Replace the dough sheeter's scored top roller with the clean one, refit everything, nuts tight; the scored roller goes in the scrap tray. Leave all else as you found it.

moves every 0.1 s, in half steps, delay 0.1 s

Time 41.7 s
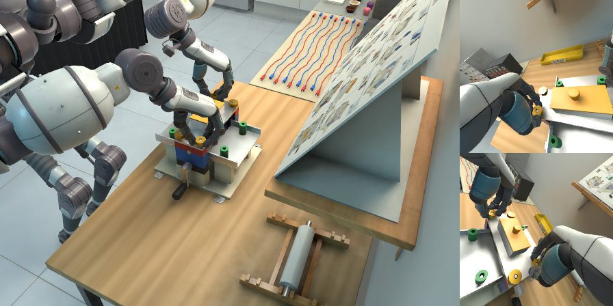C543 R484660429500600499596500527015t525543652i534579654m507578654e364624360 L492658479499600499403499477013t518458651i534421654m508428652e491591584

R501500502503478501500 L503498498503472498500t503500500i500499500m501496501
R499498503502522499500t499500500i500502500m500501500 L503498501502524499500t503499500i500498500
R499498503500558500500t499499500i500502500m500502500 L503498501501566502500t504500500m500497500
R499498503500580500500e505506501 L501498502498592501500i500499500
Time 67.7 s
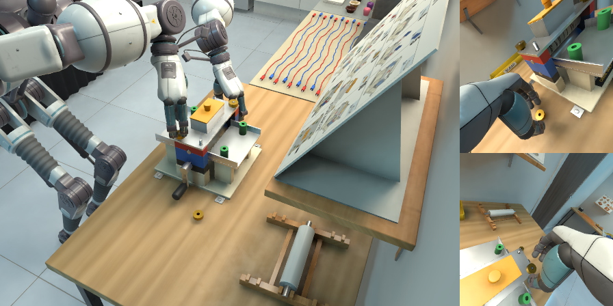C543 R471654437500600500507500400042t521527653i534589654m509589654e391583383 L503690500500600500438500578040t521472653i534411654m509411654e479616634

R501528497t500506500i500495500m500495500 L504392479500524500500e496456493
R502518499t500509500i500492500m500492500 L504386472501532502500e501456486
R500512500t500511500i500490500m500490500 L505384469500536500500e504460479
Rt500503500i500496500m500497500 L505390469500536500500e507462475
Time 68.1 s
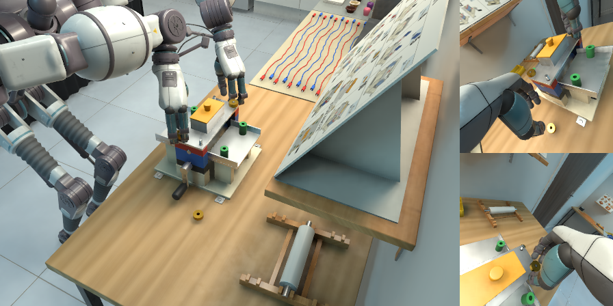C543 R471659437500600500507500400028t521534653i534582655m509583654e392586382 L504668495500600500453500588042t521473653i534411654m509410654e478608633

Rt501512497i499494499m500494498 L504404467498532501500
Rt503527490i498487496m499487495 L506422462499526503500
R500502500t505542481i497479492m499479491 L508450447501526502500
Rt505542479i497478491m499480490 L512470428500526500500e530478429
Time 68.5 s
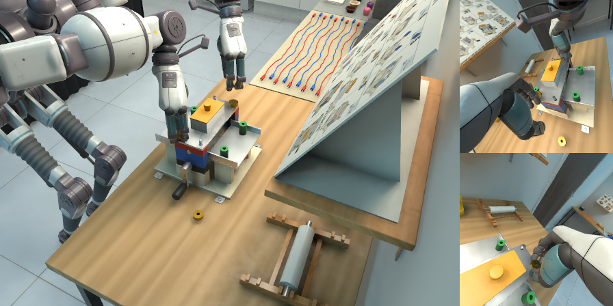C543 R471659437500600500507500400016t522541652i533578654m508577653e393586382 L504650489500600500472500596042t521473653i534411654m509410654e480602627

Rt505542479i497476490m499480490 L510486422500524500500
R501500497501500502500i496477491 L510492429500520500500
Ri496477491m500481491 L507504452500514500500
Rm501483492 L506512474500508500500
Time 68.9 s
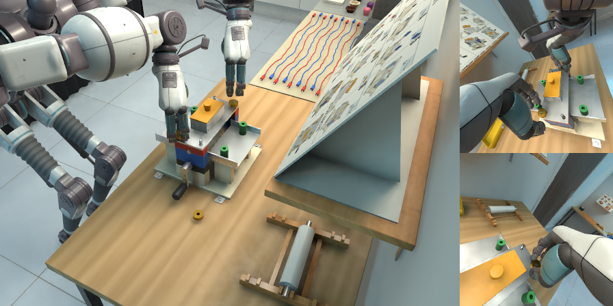C543 R471659437500600500507500400013t523542652i534577654m507575652e393586382 L506647474500600501488499599042t521473653i534411654m509410654e486599613

Rt504541480 L503512489498504501500
Rt503539482i495479492m500484493 L500510496
Rt502537483i495480492m500485493
Rt502535485i496480493m500486494
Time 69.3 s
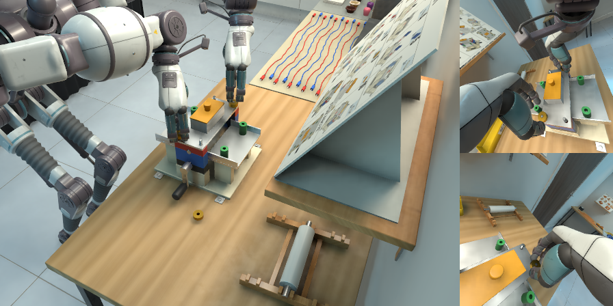C543 R471659437499600500507500400014t523542652i534577654m508575653e393586382 L507649472500600500491500600042t521473653i534411654m509410654e488600609

Rt502534485i497481493
Rt501533486m500487494
Rt501532487i496482494m500488495 L502500499
Rt501531488i496483494
hold
Rt501530488
Rm500489495
L500508500
Rt501531487m499488495 L500518500
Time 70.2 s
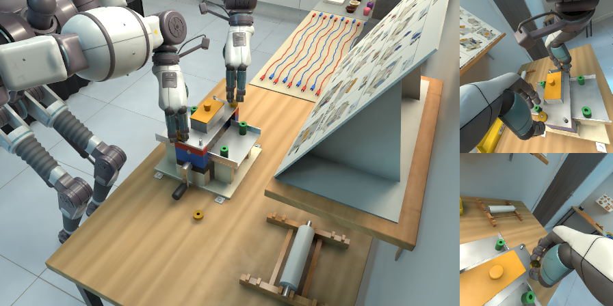C543 R471659437499600500507500400015t523541652i534577654m509575653e393586382 L507649472500600500491500600042t521473653i534411654m509410654e488600609

Rt501532486i496482493 L502530499
L502536499e502506499
Rt501533486i497481493m500487494 L502534499t500496500i500503500m500503500e501506502
Rt502535485i497480493m501486494 L502524499499500498500t500493500i500507500m500506500
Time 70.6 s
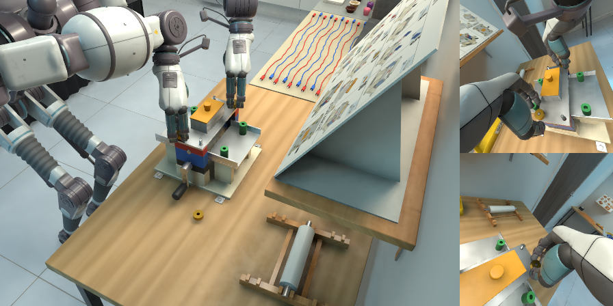C543 R471659437499600500507500400014t522542652i534577654m507575653e393586382 L507655472499600500491500600042t521473653i534411654m509410654e489602609

Rt502536484i497480492 L502514499t500490500i500509500m500509500
L502508499t500490500i500511500m500510500
Rt501534485i496481493 Lt500501500i500501500m500499500
Lt501489497i499505498m499504498
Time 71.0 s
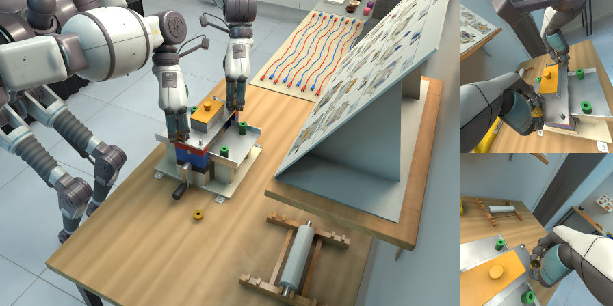C543 R471659437499600500506500400014t523541652i535577654m509575653e393586382 L507657471500600500491500600021t521463653i534421655m509421654e489603609

Rt500533486m499488494 L500502500t503474491i498512496m499511495
Lt505462484i497519493m499518492
Lt504469487i497517494m499512495
Lt505466485i497519493m499513494
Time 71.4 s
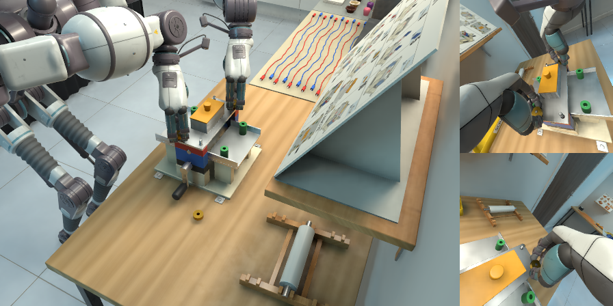C543 R471659437499600500506500400014t522542652i535577654m508575653e393586382 L507658472500600500491500600015t521459652i533421654m508424652e489603610

Lt506462482i497522492m499515493
Lt506461481m500516493
hold
L502500496502498499500
R502502499500496500500 L501500497502496499500
R502502499500484500500 L499500498500486500500
R501502497500456500500 L499502498500464500500
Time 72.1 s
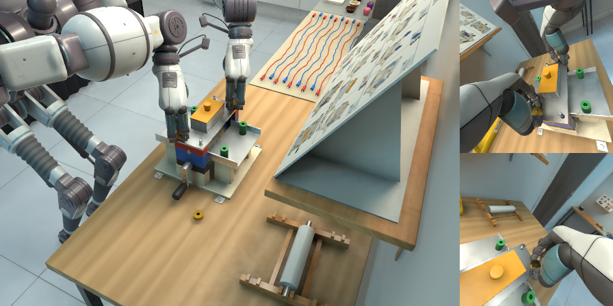C543 R471659437499600500507500400014t522542652i535577654m508575653e393586382 L507658472500600500490500600015t521458652i535422654m509424652e489603609

R501502497500428500500e440506461 L499502498502440499500
R501502497499412498500t500534485i496480492m501488495 L501502497502426499500e499486491
R501502497499408498500 L501502497502422499500t511461482m499519492e513526483
R501502497500410500500 L503502498502418499500t515461482m498520491
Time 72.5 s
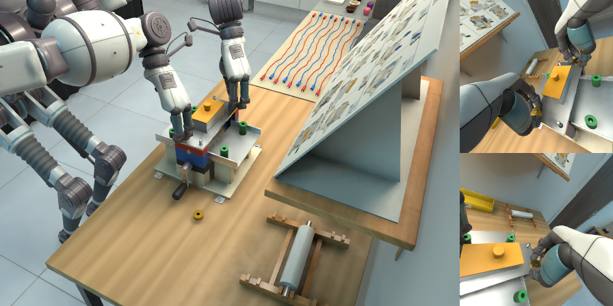C543 R470659437499600499547500411014t523541652i534577654m508575653e383587376 L506658472500600500457500590014t514458651i535424653m509422653e488599610

R501500497502414499500 L501500497502410499500
R500500496502416499500t505534485m499484493e414540455 L500500496502404496500t518463483m499514493
R501500495502416499500 L501500497503398498500t518465484i495519492m500512494
R502500496502414499500e423540466 L502500496503394498500e515462387
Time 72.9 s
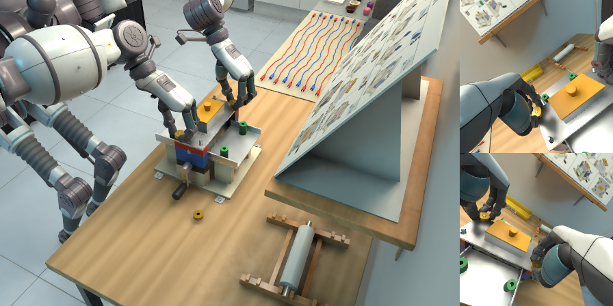C543 R470659437499600499585500447014t518542652i534576654m509577654e367594366 L506658472499600500418500557011t513457650i535424654m507427651e490599601

R502500496503424498500 L503500494503406498500t514466485m500508496
R502500496502454496500t507535485 L503500494503444498500t512464483i496522492m500506497
Lt507464484i497519493m500508496
hold
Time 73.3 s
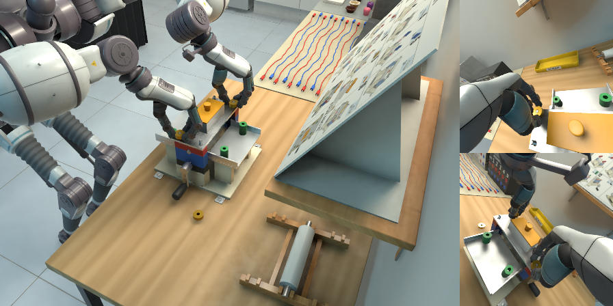C543 R470659437500600499600500500014t518542652i534576654m508577653e356600361 L506658472500600499400500492012t519458651i534422654m508430651e492594585

hold
Rt504522492i498488496m500490496 L506500494503502501500t506478492i497511496m500505497
R503500498501502502500t501504499i500498499m500498499 L506500494503504501500t502497499i499502499m500501499
R502502499501504502500t500499500i500501500m500501500 L505500497502506499500t502501500i500499500m500499500
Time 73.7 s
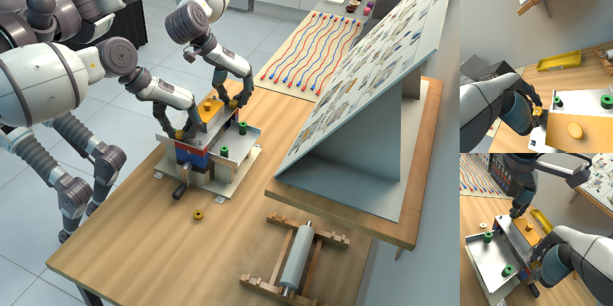C543 R470659437501600499600499501014t519542652i534576654m508577654e355601361 L506658472500600500400500491011t516458651i534422654m508430651e493594583

R503502501500506500500 L503500498500506500500i500499500
R500502500500506500500t500500499i499501500m500501500 L501500497500506500500t502499500i500498500m500499500
R500500500500512500500i499501500m500501500 L499500498501514502500i500498500m500499500e498500513
R500500500500536500500t500497500i500504500m500504500e522478510 L499500498501546502500t502501499i500496500m500496500e494508545
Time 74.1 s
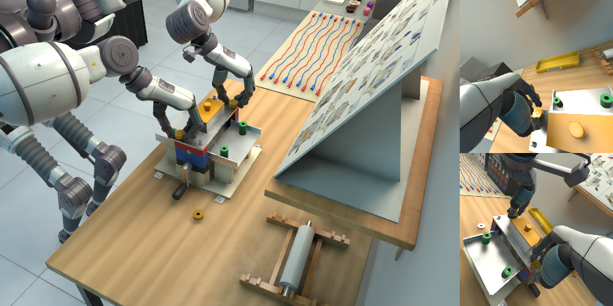C543 R470659437500600499600500498019t518539652i534577654m508579654e356600361 L506658472500600500400500494017t517462652i534421654m507429651e493594584

R501500502500564500500i500504500m500504500 L500500500499580503500i500497500m500495500
R502498503500578500500m500502500e564458530 L501500502499598503500t502501499i500499500e487530598
R502500503500580500500m500499500 L501500502499602503500t501501500i500502500m500498500e483522593
R503500501498582501500t502498500m501499500 L500500500497598502500t504498501i499500500m502496503
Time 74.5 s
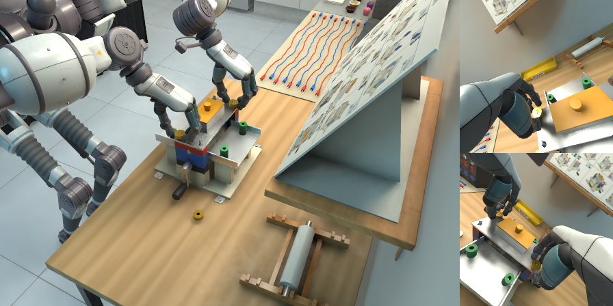C543 R470659437500600500595500468025t518537652i534582654m508582654e363595365 L506658472500600501405500531022t518463651i534417654m507424651e491598597

R500502500498584501500t502498501e591462549 L500500500497590502500t504488498i499504499m501501501e486534564
R504500502498588501500t503499501i499501501m501501501 L501502502498584504500t504478495i498509498m501507499
R502500503499590503500t502503501i499497501m501497501e591470558 L501502502498580504500t504467487i498516495m499516494
R503504501499592503500t501504500 L502502499498578504500t505461482i497519493m499519491
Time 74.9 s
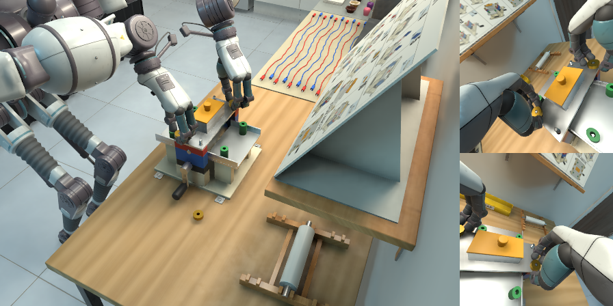C543 R470659437501600501556500417027t520534653i534583654m509582654e379589373 L506658472501600502449499586017t522459651i533420653m509422653e489603609

R502504499499576503500t501504500i500494500m500495500e569486548 L501502497497564502500t504463482m499519491
R500504500498540504500t501507498i500496498m500496498 Lt504461482i497521493m500520491e509538495
R498500501499496503500t502522493i499489496m499489495 L498502497499496503500t503461481
R498500501498450501500t504535485i497483493m499483491 L496502498501458502500
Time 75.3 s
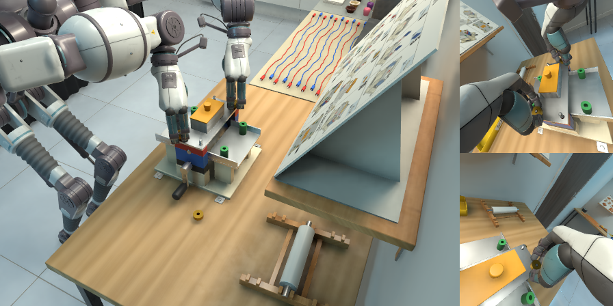C543 R471659437500600500509500400020t521539653i534578655m509579655e392586381 L507658472501600500488500599014t523458651i533421653m508425652e490610610

R497498499500420500500t504534486i497482494m499482492e433508456 L496502498503434501500t502462482i497520493m499518492
R496498498500408500500t503527489i498486495m499486494 L496502498502422499500t503464484i497517494m498517492e502490492
R498498497500408500500t503528488i498485494m499485493 L498504497502418499500t505467486i497515495m498517492e516526472
R499498498500410500500t503531487i497483494m499484493 L499504498502412499500t505471489i497512496m499515494
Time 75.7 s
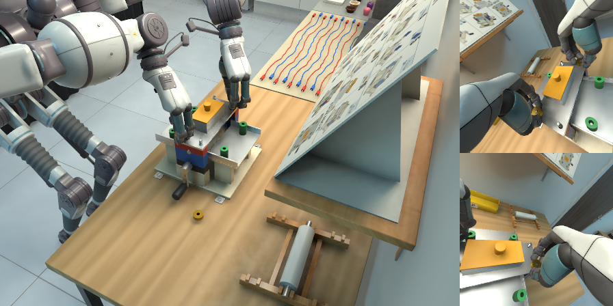C543 R471660437499600500545500411015t522542652i534578654m509578654e382588375 L507657472500600500459500591014t520458651i534423653m509423653e490608610

R501498497502410499500e406540450 L501504497502400499500t505473489i497512496m501513494e530558425
R500498496502410499500t502520493i498489497m500490496 L501502497501392497500t503482494i498508498m501509497
R501498497502410499500t501505498i500497499m500498499e414544460 L503504498502388499500t500495499i500502499m500502499
R501498497502416499500t501500500i500501500m500501500 L502502496503396498500t499500500i500501500m499500500
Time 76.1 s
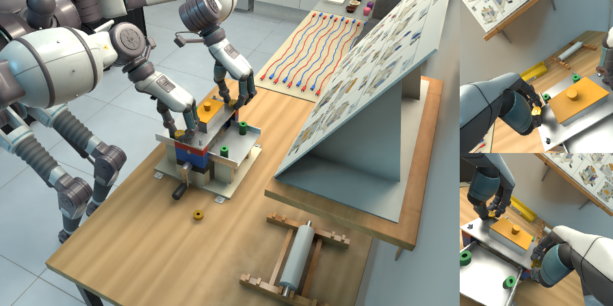C543 R470660437499600498593501462015t522542652i534578654m508577654e364595365 L506658472499600499408499540015t521458652i534422654m508424653e495617597

R501498497503448498500t501500500 L502502499505434497500i500499500m499499500e510480425
R503500501503488498500t500499500i500501500m500501500 L503504501503484498500t500499499m499499500e500480477
R502498503502536499500e523510503 L502502503502542499500t501500500i500498500m500499500
R502498503502570499500t499499500i500502500m500503500 L502500503500584500500t501501499i500497500m500497500
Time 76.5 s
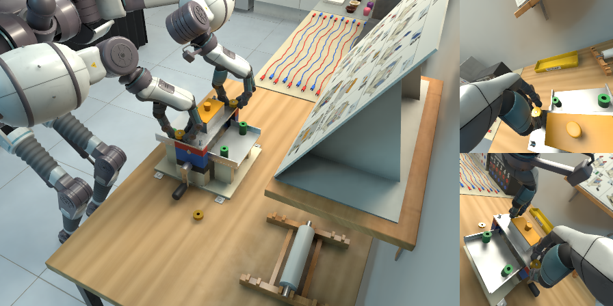C543 R470660436500600499600500500019t523540652i535580654m508579654e356601361 L506658471500600500400500494018t519461652i534421654m507423653e497614584

R503500505502584499500t499499500 L503500505500604500500i500498500e482524601
R502500503500586500500t500499499m500501500 L503502505498606501500i500500499
R501500502499588503500t500500499m500499500e591460544 L501500502497600502500i500502500
R503502501499592503500i500499500 L501500502498594504500t500501501i500498501m501499501
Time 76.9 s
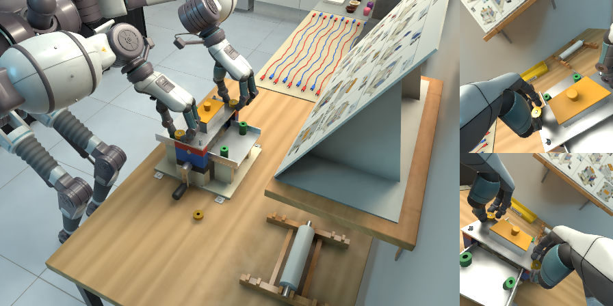C543 R470659437500600500586500449023t522538652i535582654m508582654e367598365 L506658472501600502417500556023t520463651i534419653m507420653e494617600

R504502502498596501500t500498502i499499501m501499501e599448563 L501498502498590504500t502495500i499501501m502502500e489524541
R502502503498598501500t500500502i499496501m501497501e597454566 L503500501497586502500t502491499i498503500m501504499
R501500502497598502500i499495500m501496500e588456567 L501502502497582502500t502489498i499505499m500506498
R500502500498568504500t500503499i499497499m501498499e557464550 L502502499497554502500t500489497i499506498m500506498
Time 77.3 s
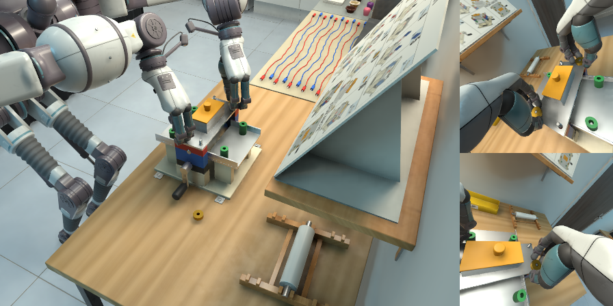C543 R471659437501600501545501411023t522537653i534581655m508581654e385590376 L507658472501600502459499591021t521462652i534419654m509420654e492622609

R500502500498524504500t502520493i498489496m500490495e522466529 L501502497499518503500t500489497i500507498m500507498
R498500501498470501500t504530488i498485494m499485493e479480496 L497500499501474502500t499487496
R497500499500428500500t504535485i498482493m499482492 L497500499500442500500t499486496m500506498
R497498499500406500500t504538482i497480492m499479490 L497502499500420500500t500485496i499507499m500507498e503514494
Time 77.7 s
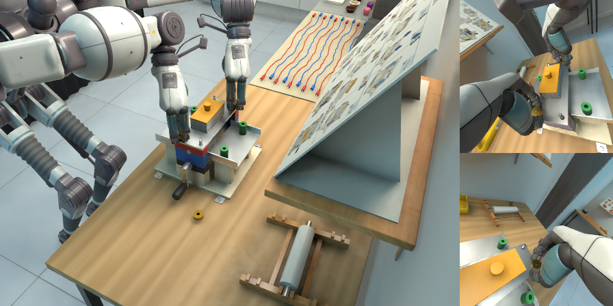C543 R471660437499600500517500401017t522541652i533578654m509579654e390584381 L507658472500600501482499598018t522460652i534421654m509421654e492623609

R496498498500398500500t505540481i496478492m499478490 L498502497500410500500t501484495i499507498m500509497
R499498498499398498500t504536484i496481493m498480491 L501502497502404499500
R498498497501406497500t504533486i497482494m498481492 L501502497502400496500t502482495i498507498m499511496
R498498497502414499500t503525491i498487496m499487495e414548455 L501502497502396496500t502486496i499506498m499508497
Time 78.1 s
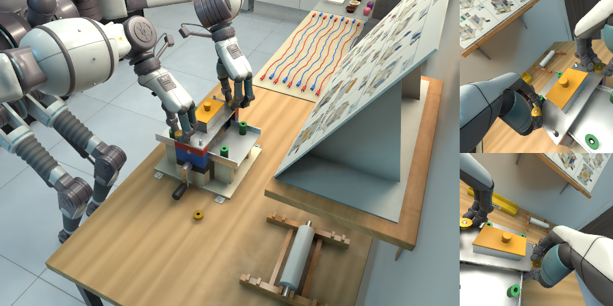C543 R471660437499600499575500434016t522542652i533577654m509578654e373591370 L506658472499600500430499571018t521460652i534422654m509421654e493623605

R501498497502414499500t501509498i499495499m501497499 L502502499502394499500t501495499i500502500m500503499
R502498499502414499500t500499500i499500500m501502501e430536471 L503502501503394498500t500500499i501500500m501499500
R502498499502440499500m501502500 L502500499503428498500t500501500i500499500e510478422
R500500500502480499500t500500499i500501500m501502500 L502500499503474498500i500498500m500498500
